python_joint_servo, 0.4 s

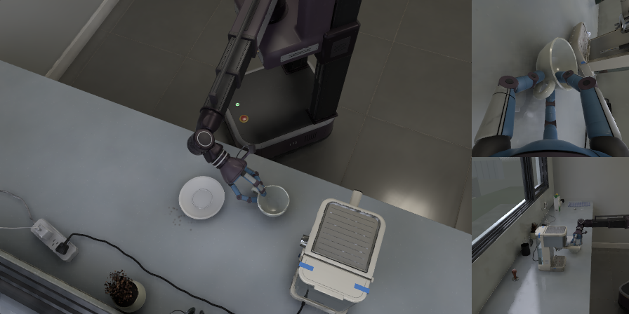R joints -50 124 124 60 -76 -22, 370 707 48, -49 72 -48, 58 69 44, 24, tips 0 -20 147, 14 8 147, -21 12 146. Torso joints 538. Camera 530 1153 1262, -10 -44 -89, -93 35 -7
arm.servo_j([-0.877, 0.124, 0.124, 1.048, -1.327, -0.384])
arm.gripper.move(0.024)
arm.move_thumb(0.000, -0.020, 0.147)
arm.move_index(0.014, 0.008, 0.147)
arm.move_middle(-0.021, 0.012, 0.146)
torso.move(0.538)

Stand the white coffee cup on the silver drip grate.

arm.gripper.move(0.006)
arm.move_thumb(0.000, -0.016, 0.146)
arm.move_index(0.010, 0.006, 0.144)
arm.move_middle(-0.017, 0.010, 0.145)
